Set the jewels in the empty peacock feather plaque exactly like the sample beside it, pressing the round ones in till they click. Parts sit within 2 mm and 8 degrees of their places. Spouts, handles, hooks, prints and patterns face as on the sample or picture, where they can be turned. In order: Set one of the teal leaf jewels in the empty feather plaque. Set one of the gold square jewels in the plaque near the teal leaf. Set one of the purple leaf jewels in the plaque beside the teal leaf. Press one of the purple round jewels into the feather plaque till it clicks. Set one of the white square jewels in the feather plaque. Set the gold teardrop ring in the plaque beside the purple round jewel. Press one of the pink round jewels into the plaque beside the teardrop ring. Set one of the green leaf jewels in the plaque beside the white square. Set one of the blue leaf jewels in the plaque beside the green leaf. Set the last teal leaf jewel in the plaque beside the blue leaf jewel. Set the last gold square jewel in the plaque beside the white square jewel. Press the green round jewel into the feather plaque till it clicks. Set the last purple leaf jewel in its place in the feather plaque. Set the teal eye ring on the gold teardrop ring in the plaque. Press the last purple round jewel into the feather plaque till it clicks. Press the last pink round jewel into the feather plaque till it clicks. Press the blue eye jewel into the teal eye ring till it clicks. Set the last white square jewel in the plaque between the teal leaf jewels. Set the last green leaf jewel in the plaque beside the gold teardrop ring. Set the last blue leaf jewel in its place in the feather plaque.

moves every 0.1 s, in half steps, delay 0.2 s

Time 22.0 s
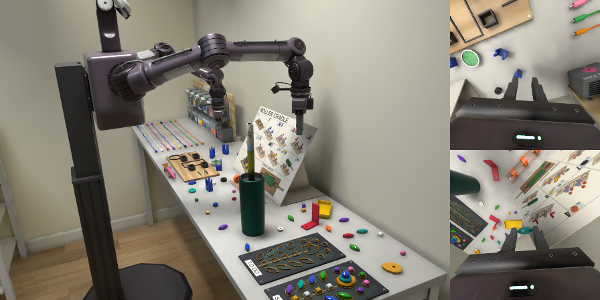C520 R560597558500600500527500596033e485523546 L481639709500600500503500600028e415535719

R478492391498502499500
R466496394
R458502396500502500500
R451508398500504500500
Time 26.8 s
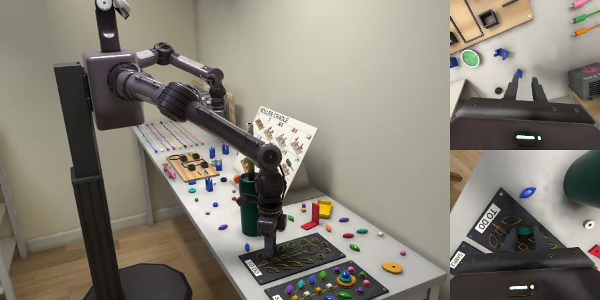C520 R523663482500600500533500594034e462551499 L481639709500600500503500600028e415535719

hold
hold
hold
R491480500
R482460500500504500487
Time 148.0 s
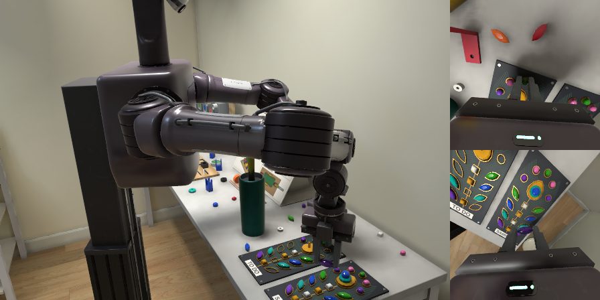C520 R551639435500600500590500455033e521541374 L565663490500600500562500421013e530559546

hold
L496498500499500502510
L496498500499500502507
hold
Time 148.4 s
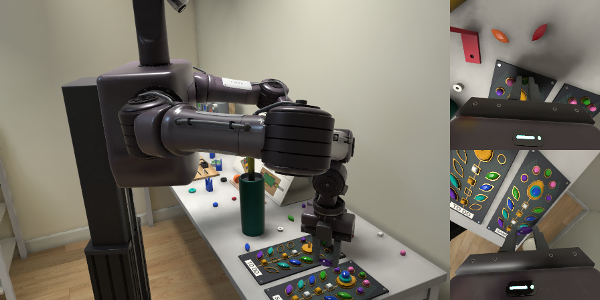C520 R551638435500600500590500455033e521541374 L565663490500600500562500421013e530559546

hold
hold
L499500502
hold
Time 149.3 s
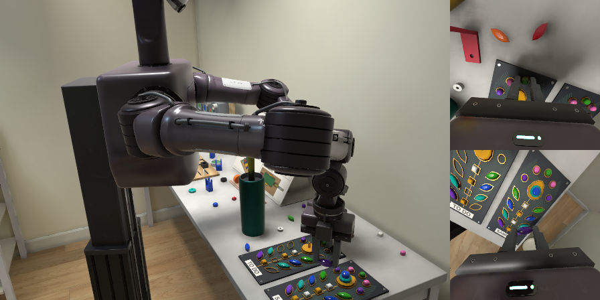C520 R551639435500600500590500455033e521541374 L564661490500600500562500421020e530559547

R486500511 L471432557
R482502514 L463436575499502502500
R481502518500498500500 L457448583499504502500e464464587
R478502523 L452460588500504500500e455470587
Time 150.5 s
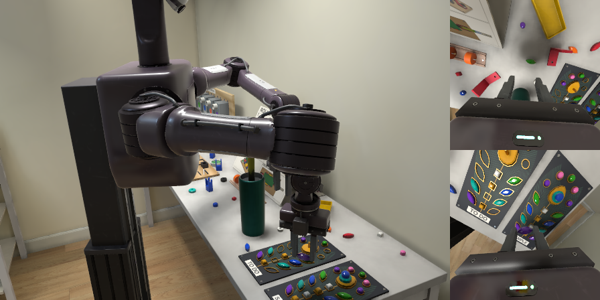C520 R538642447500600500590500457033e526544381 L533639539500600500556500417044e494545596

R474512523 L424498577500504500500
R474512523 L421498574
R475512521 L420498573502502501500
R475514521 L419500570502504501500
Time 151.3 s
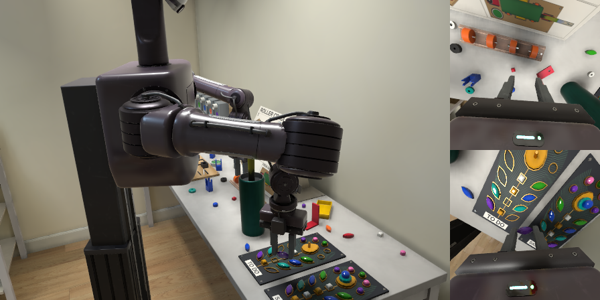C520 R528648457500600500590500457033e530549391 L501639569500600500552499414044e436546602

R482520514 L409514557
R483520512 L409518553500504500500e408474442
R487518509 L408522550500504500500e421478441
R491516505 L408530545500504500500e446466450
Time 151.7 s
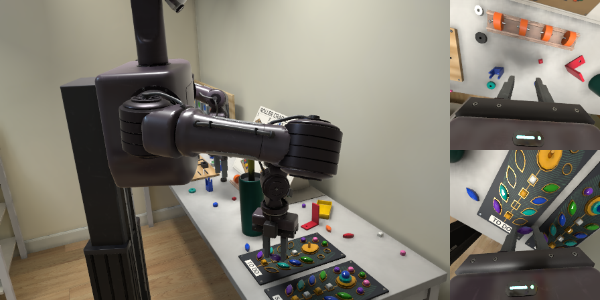C520 R523653461500600500591500458033e531553395 L481642582500600500550500413044e413540589

R494516504 L410538542500504500500e479442470
R497514501 L422546534e512438497
R498508499 L439548527500502500500e535450519
R498506499 L462542515e539474525
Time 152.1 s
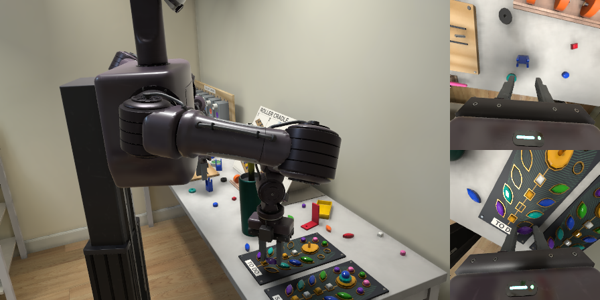C520 R522657462500600500591500458033e532556397 L461650592500600500547500412044e407529583

R497504501 L481530507503502499500e525496518
L494514499
hold
R497500496
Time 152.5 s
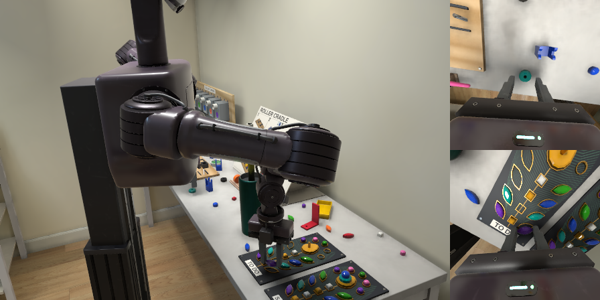C520 R522658463500600500591500458033e532556397 L454658595500600500546500411044e412526586

hold
hold
hold
L499500497
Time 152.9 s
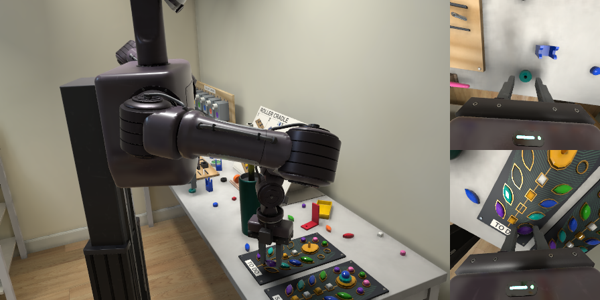C520 R522658463500600500591500458033e531556397 L454658595500600500546500411044e412527586

R500500496 L500500496
hold
hold
hold
hold
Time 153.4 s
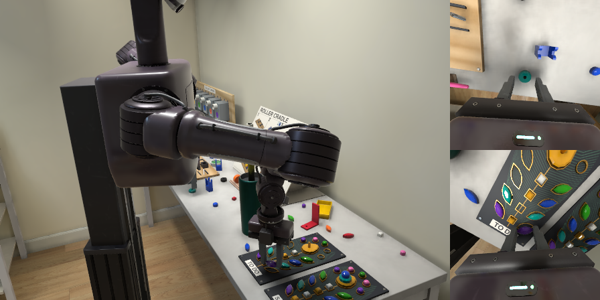C520 R522658462500600500591500458033e531556397 L454659595500600500546500411044e413527587

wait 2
R498504499 L498508499
R498510499 L496518498
R498516499 L496522498498498499500
R498520499 L498520499500498500460
R498516499500500500500 L498514499500500500460
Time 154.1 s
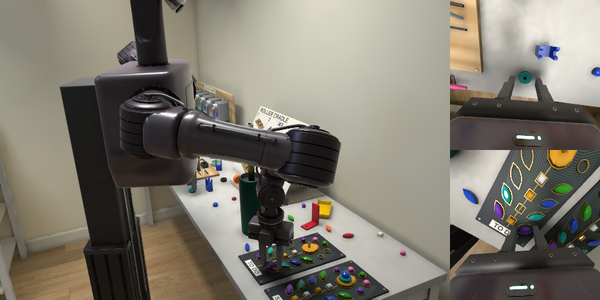C520 R522660462500600500591500458033e531558397 L454662595500600500546500411044e414529588

R499510497 L499506497500500500460
R498504499
hold
L500500500500500500467
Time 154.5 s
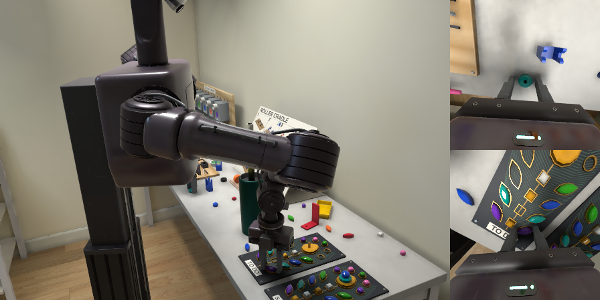C520 R522662462500600500591500458033e531559398 L454664595500600500547500412040e415530590

L500500500
hold
hold
R498502499500500500510
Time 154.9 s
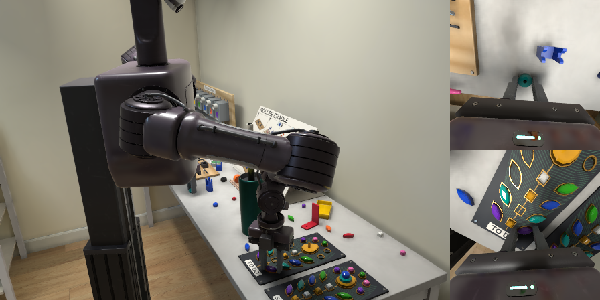C520 R522662462500600500591500458033e531559398 L454664595500600500547500412029e415530590

R498500499500500500507
R498498499
hold
hold
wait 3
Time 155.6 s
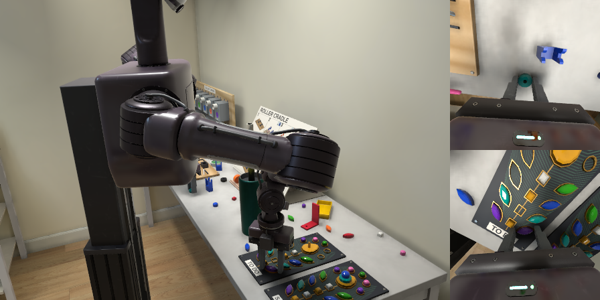C520 R522662462500600500591500458040e531559398 L454664595500600500547500412029e415530590

R499490497 L499482497
R501480494 L504460497
R509468485503500499500 L520436494e482472478
R520458476505500498488 L540420490e483474479
R531456466505498498500 L562424485500498500500e502486496
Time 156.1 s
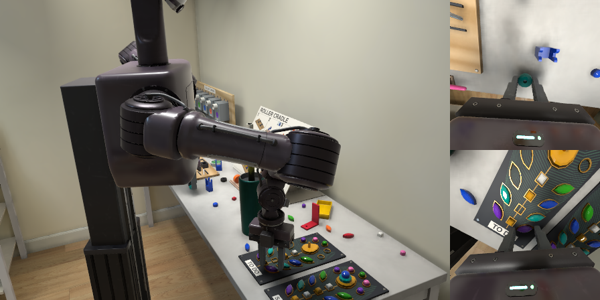C520 R523658461500600500591500458040e531556395 L457656595500600500547500412029e413526586

R538460461506498496500 L582440481500496500500e522504519
R544464457506498496500 L594460478e544524538
R547470456508498497500 L599474473500498500500e561536548
R548474454508498497500 L600486470500496500500e570542553
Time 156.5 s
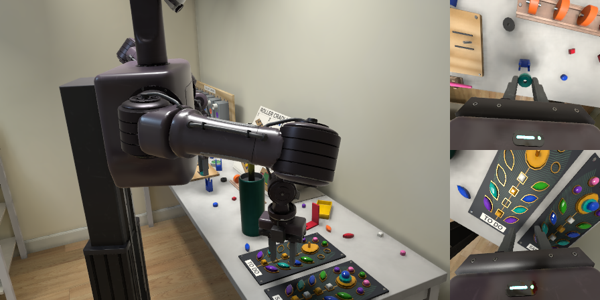C520 R533649452503600506591500459028e527549383 L476642591500600500548500412029e416526589

R548476450509498495500 L599490462500496500500e582546552
R546480449509498495500 L597492457500496500500
R548482450508498497500 L595494452
R548482450508496497500 L593494447501498498500
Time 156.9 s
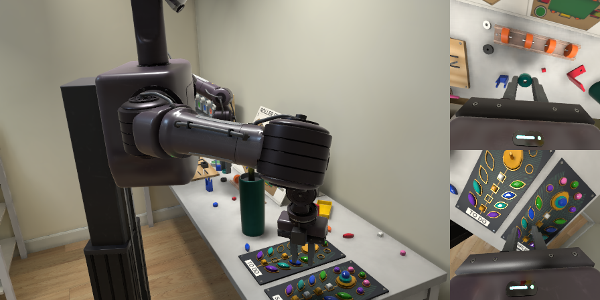C520 R543644443505599512592500460028e519545371 L496641584499600500551500414029e433535600

R550484450507498494500 L588492444501496498500
R548486450507498494500e475488477 L582492437
R547486451508498497500 L579492431500496500500
R547486451508498497500 L575492425
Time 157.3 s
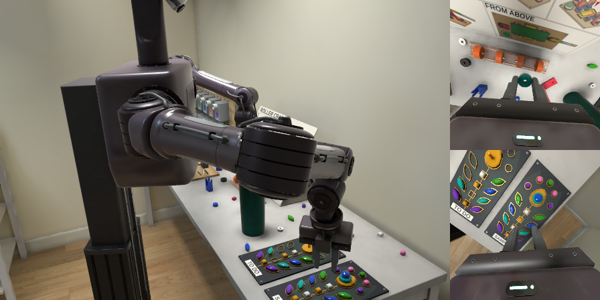C520 R554641433507598518593500462028e512543363 L516639572500600500553500415029e456544605

R545488455509498495500 L570494420500496500500
R537490462506498496500 L564494415
R528492469505498498500 L558496410501498498500e607516464
R519494478 L550498407499496497500e607492455
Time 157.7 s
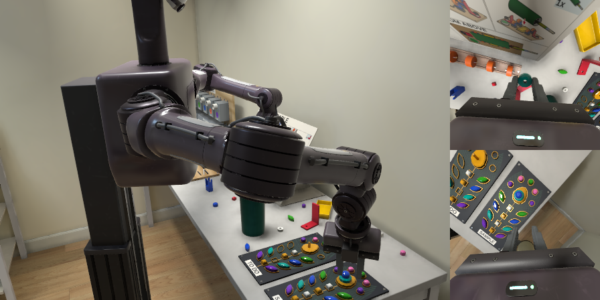C520 R564639424509597523593500464028e508542360 L533638555499600500555500416029e479552602

R509496486 L547498405e604480447
R503498495501500498500 L539500401500496500500e602476437
L531504400e598472427
L525506399500498500500e590472421
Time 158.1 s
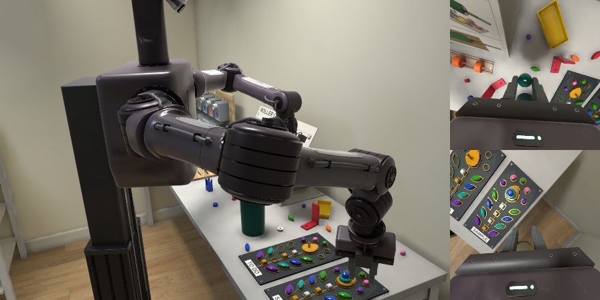C520 R567638420509596525594500465028e507542359 L544638534500600500557500418029e502549591

L523508398498496499500e577486419
L518512396498496499500e568504415
L512516395
L506522397500498500500
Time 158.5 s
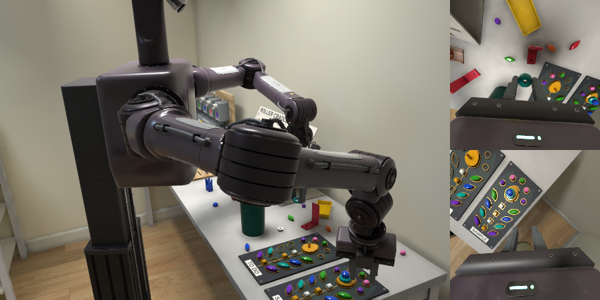C520 R567638420510596525594500465028e507543359 L550641512500600500559500420029e519546574

L505528401500496500500
L501536412
L498542428498498499500
L497538459
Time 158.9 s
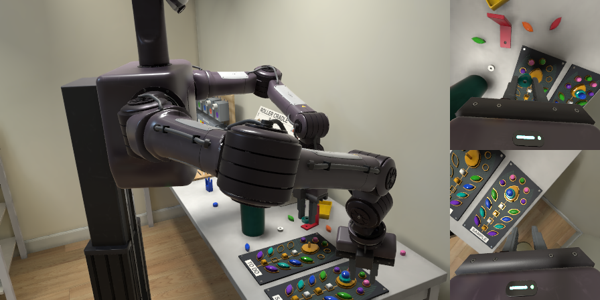C520 R568638420510596526593500465028e507543359 L552647490499600501561501421029e529552554

L496528485
L499514497
hold
hold
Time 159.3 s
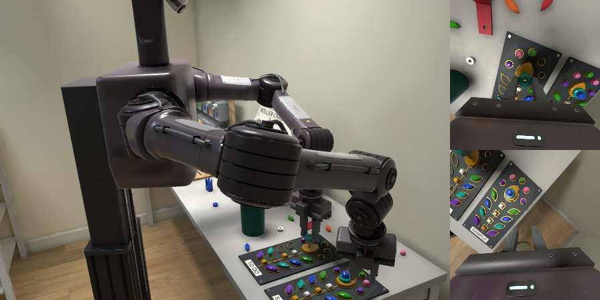C520 R567638420510596525593500465028e507543359 L552654484500600500562500421029e530556549

hold
hold
L496498503
R496498505 L496498505
hold
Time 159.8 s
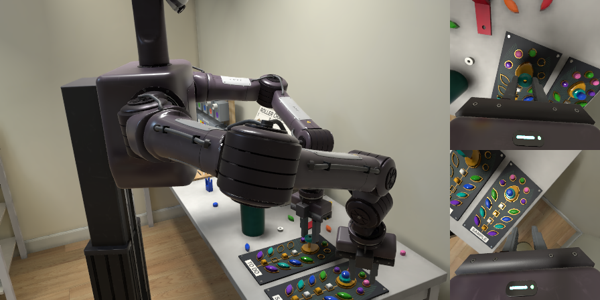C520 R567638420510596526594500465028e507543359 L552654484500600500561500421029e530556549

hold
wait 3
L496498503
hold
hold
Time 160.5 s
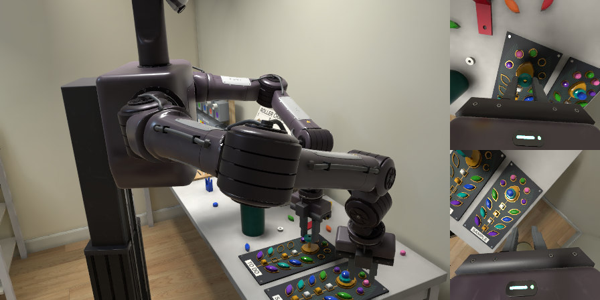C520 R567638420510596526593500465028e507543359 L552654484500600500561500421029e530556549

hold
L497504501
L497508501
L496516503500498500500
L496520503
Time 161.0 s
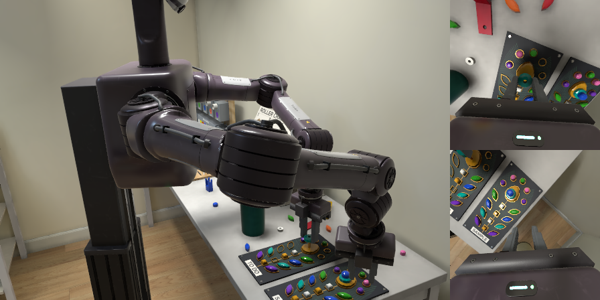C520 R567638420510596526593500465028e507543359 L551655484500600500561500421029e530556549

L497522501
L496522503
L496516503
L496510503
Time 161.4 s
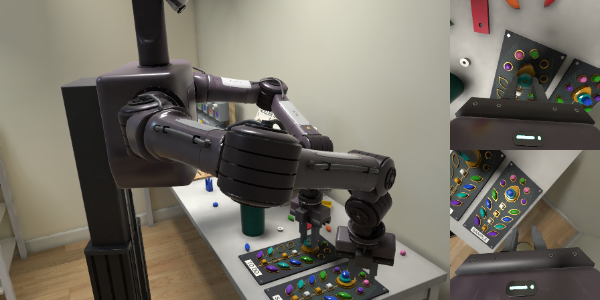C520 R567638420510596526593500465028e507543359 L551659484500600500562500422029e530559548

hold
hold
R499498502
hold
L496502503500500500510
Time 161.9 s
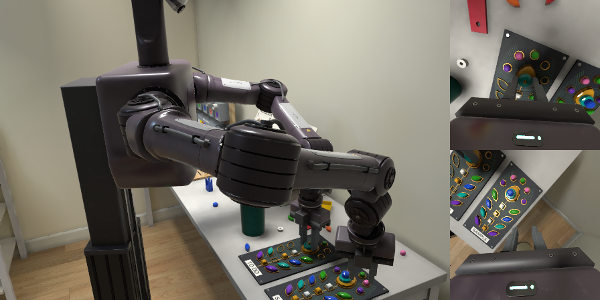C520 R567638420510596526593500465028e507543359 L551660484500600500562500422029e530560548

L496500503500500500506
L496498503
hold
hold
hold
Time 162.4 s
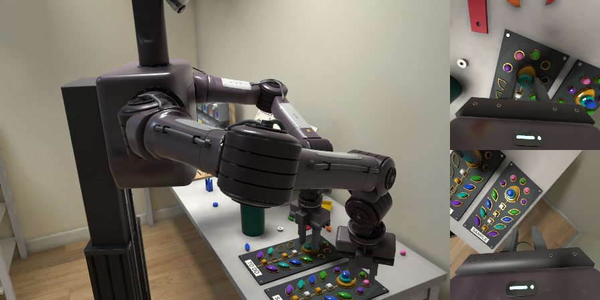C520 R567638420510596526594500465028e507543359 L551660484500600500562500422039e530560548

hold
hold
L501482503e503484499
L505462509500498500500
L515438520500490500500
